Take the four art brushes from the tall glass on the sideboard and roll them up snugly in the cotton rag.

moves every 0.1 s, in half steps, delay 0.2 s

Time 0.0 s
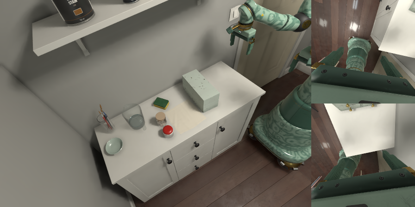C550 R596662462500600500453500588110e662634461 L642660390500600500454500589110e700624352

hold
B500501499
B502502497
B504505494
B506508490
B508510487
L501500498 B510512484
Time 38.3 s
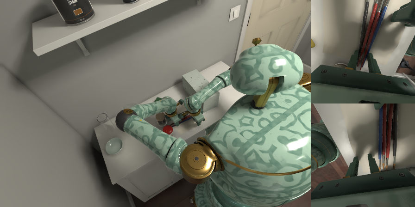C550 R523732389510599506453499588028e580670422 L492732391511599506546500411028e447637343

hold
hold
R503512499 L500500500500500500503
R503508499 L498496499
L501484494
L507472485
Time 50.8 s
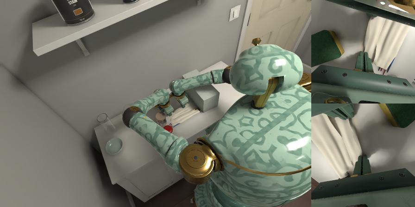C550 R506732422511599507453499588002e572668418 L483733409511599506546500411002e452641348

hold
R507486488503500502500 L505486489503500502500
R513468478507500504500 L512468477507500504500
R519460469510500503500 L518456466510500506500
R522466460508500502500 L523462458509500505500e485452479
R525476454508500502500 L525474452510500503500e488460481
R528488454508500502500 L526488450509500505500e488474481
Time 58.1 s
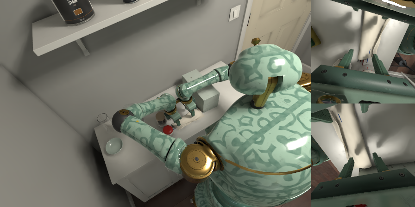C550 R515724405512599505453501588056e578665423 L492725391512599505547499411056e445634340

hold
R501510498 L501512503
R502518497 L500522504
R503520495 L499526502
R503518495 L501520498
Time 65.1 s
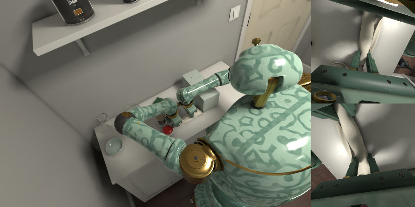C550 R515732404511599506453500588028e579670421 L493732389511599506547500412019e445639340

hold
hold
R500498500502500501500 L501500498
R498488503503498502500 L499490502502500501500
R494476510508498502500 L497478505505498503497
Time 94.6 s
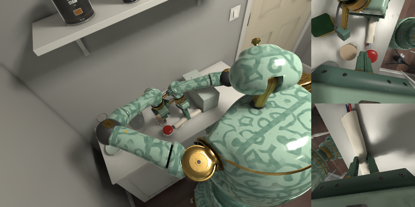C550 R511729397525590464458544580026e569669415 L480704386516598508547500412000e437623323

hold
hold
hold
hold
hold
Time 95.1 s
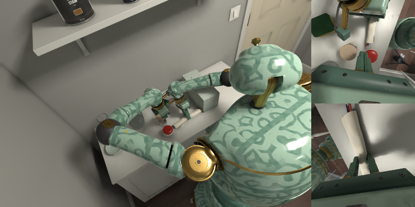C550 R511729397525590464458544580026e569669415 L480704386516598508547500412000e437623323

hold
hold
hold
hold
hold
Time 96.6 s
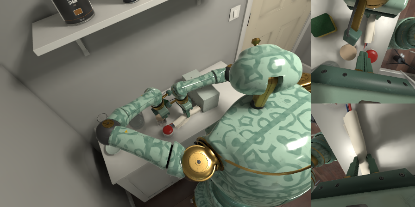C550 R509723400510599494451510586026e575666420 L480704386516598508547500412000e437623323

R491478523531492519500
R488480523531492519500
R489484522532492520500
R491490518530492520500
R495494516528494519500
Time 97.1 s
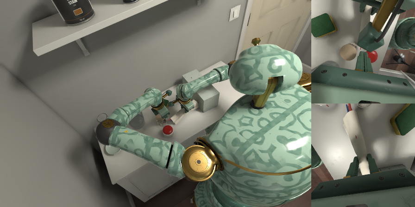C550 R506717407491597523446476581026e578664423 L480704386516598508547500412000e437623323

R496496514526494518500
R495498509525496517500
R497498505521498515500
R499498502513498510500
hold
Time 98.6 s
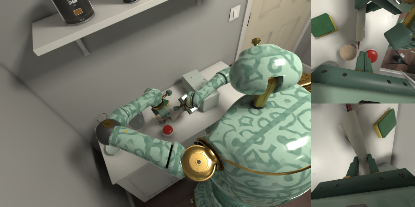C550 R505716410473585545449447568026e581666424 L480704386516598508547500412000e437623323

hold
hold
hold
hold
hold
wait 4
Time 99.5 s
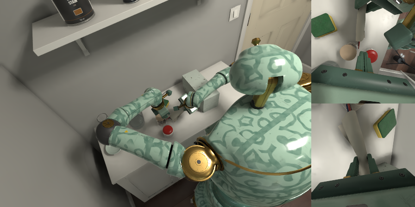C550 R505716410473585545449447568026e581666424 L480704386516598508547500412000e437623323

hold
hold
hold
hold
hold
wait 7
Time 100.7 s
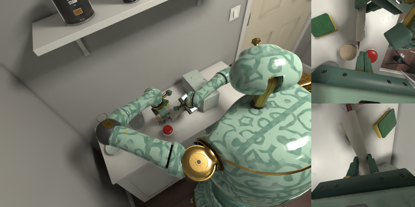C550 R505716410473585545449447568026e581666424 L480704386516598508547500412000e437623323

hold
hold
hold
hold
hold
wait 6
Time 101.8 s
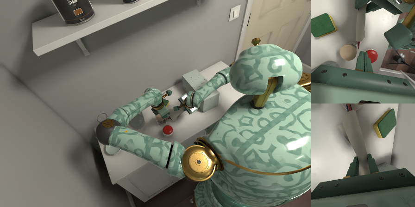C550 R505716410473585545449447568026e581666424 L480704386516598508547500412000e437623323

hold
hold
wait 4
R500498500
R496498507495494504500
R491498511486488508500
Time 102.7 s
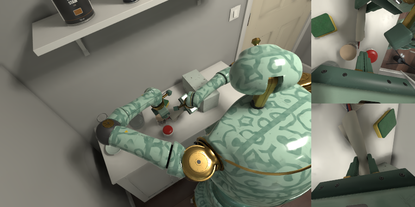C550 R505716410473585545449447568026e581666424 L480704386516598508547500412000e437623323

R491500511482486510500
R493502508484488511500
R498508499489496507500
R502512492493504500500
R505514489498508499500
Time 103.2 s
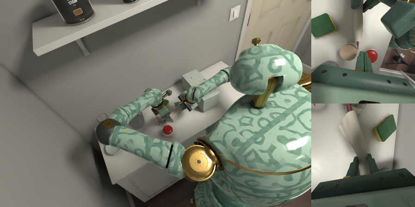C550 R503717412463587532447452569026e589668426 L480704386516598508547500412000e437623323

R506514487500510500500
R508512486500512500500
R509510485500512500500
R508512484500512500500
R508512484500510500500
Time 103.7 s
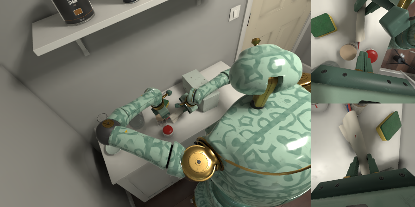C550 R504721409466588533453453575026e587671424 L480704386516598508547500412000e437623323

R506508490500506500500
hold
hold
hold
hold
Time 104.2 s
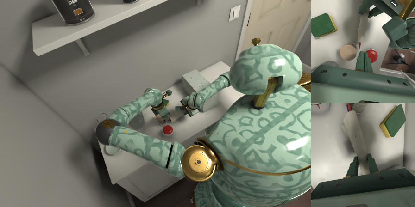C550 R505723407468588535457453578026e586672423 L480704386516598508547500412000e437623323

hold
hold
hold
hold
hold
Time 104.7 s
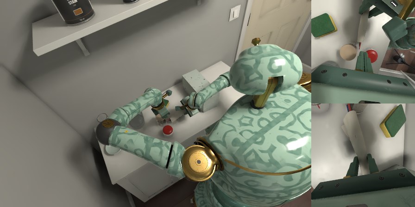C550 R505723407468588535457454578026e586672423 L480704386516598508547500412000e437623323

hold
hold
hold
hold
hold
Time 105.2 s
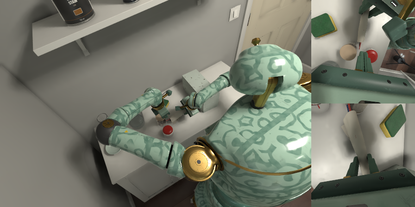C550 R505723407468588535457454578026e586672423 L480704386516598508547500412000e437623323

hold
hold
hold
hold
hold
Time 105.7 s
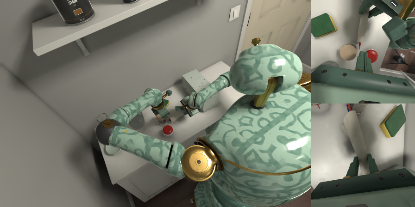C550 R505723407468588535457454578026e586672423 L480704386516598508547500412000e437623323

hold
hold
hold
hold
hold
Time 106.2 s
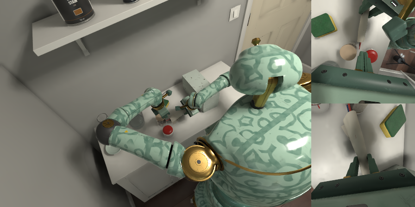C550 R505723407468588535457454578026e586672423 L480704386516598508547500412000e437623323

hold
hold
hold
hold
R504502493501502498500
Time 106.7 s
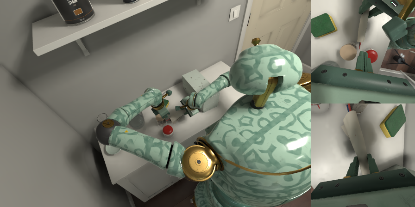C550 R505723407468588535457454578026e586672423 L480704386516598508547500412000e437623323

R508504486502504497500
R511506481500506493500
R512506479496506491500
R512508479493506489500
R512510479488506486500
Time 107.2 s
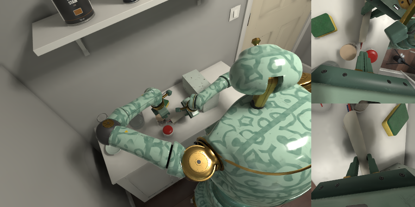C550 R507724404472589536458455579026e584673422 L480704386516598508547500412000e437623323

R510512480484506481500
R508512484482504480500
R507514488478502478500
R506514490474502477500
R504512493471500478500
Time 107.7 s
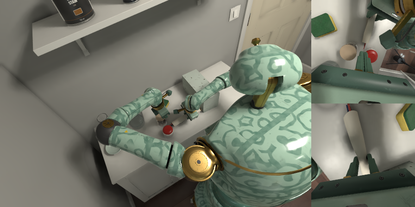C550 R509727399488596525456473585026e580672420 L480704386516598508547500412000e437623323

R503508495470500480500
R501504498468500480500
R500502500466502482500
R500498500467500485500
R499496502467500485500
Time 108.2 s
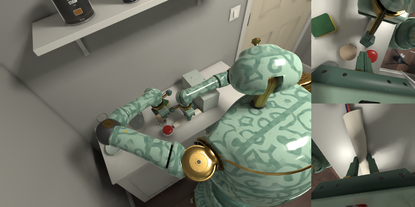C550 R510730398508600497454506588026e576671419 L480704386516598508547500412000e437623323

R499494502470500484500
R497494501473500486500
R499496502484500492500
hold
R501498498
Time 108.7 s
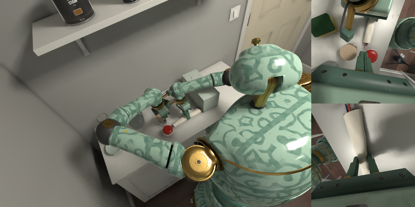C550 R510729398521593470457536582026e570670416 L480704386516598508547500412000e437623323

R501498498500500500500
hold
hold
hold
hold
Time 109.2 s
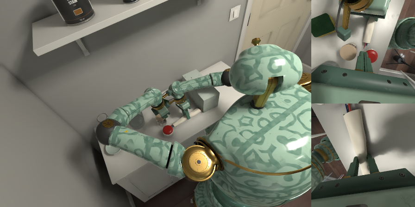C550 R510729398522593469457537582026e570670416 L480704386516598508547500412000e437623323

hold
hold
hold
hold
hold
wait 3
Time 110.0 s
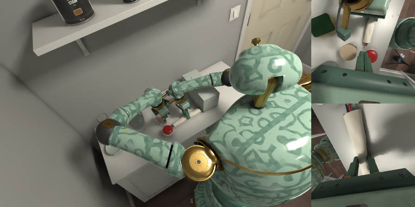C550 R510729398522593469457537582026e570670416 L480704386516598508547500412000e437623323

hold
hold
hold
hold
hold
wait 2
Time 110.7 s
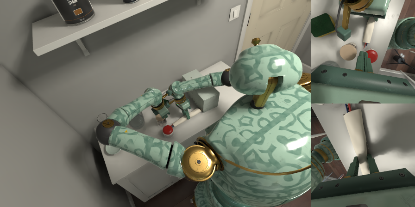C550 R510729398522593469457537582026e570670416 L480704386516598508547500412000e437623323

hold
hold
hold
hold
hold
hold
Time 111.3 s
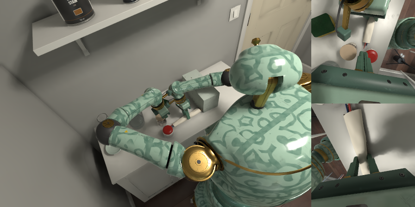C550 R510729398522593469457537582026e570670416 L480704386516598508547500412000e437623323

hold
hold
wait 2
R500500500500500500511 L501500498500500500540
hold
hold
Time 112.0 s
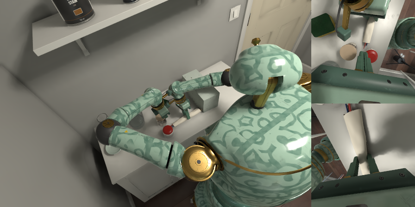C550 R510729398522593469457537582037e570670416 L480704386516598508547500412017e437623323

hold
R501498498
hold
hold
R499492502502500501500
R499482506503500502500
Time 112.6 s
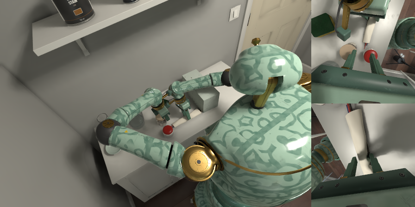C550 R510729398522593469457537582037e570670416 L480704386516598508547500412040e437623323

R498470508510500503500
R498462508513500506500 L501498498
R500450504516500508500 L500488484499500502500
R502440497520498510500 L499476467
R509428489522498511500e515460525 L498470457499500502500
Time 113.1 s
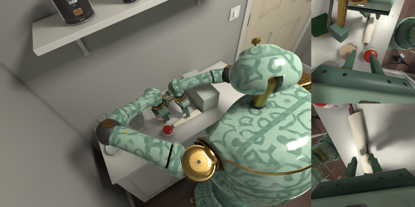C550 R509721400518596478455528585037e572665419 L480703385515598508547500412040e437623322

R514420481519500511500 L499470452498500503500
R520416475517500510500 L500470453
R527416467518500509500 L501468456
R534418460515500507500 L499468455499500502500
R538422457511500505500 L499470455498500503500
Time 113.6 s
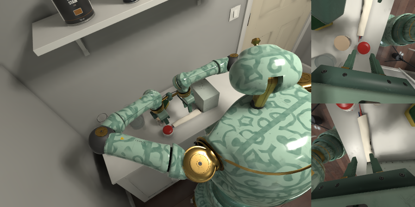C550 R513700395507600497453506588037e576650426 L479695373514599507547500412040e434618311

R528448470508500502500 L500480469e501482475
R513478487
Re498504499
hold
hold
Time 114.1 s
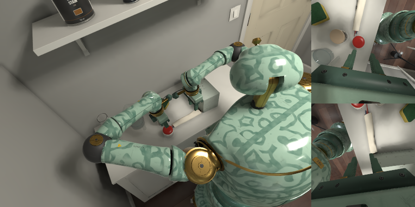C550 R519689389504600503453499588037e577640428 L479691367512599507547500412040e434615305

hold
L501498498
hold
L501498498
hold
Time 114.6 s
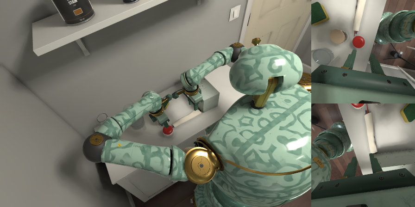C550 R519690389505600503453500588037e577640428 L479691367512599507547500412040e434615305

hold
L500498500
hold
hold
hold
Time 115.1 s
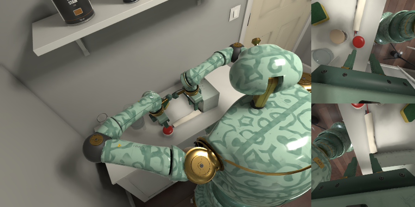C550 R519690389505600503453500588037e577640428 L479690367512599507547500412040e434615305

done
